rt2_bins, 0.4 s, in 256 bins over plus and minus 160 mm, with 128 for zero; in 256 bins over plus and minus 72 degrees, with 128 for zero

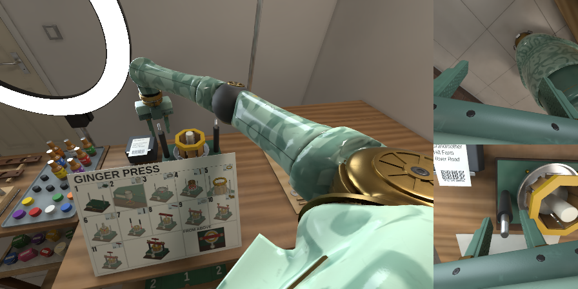R 629 -284 1026, -1 0 -100, -36 -93 0, 42. L 154 337 781, -1 0 -100, 0 -100 0, 110. Base. Head -45 41. Camera 112 -59 1423, 53 -53 -66, -71 -71 0

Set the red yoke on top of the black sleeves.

0 80 123 136 128 128 124 157 128 128 128 128 128 128 0 128 128 128 128 128
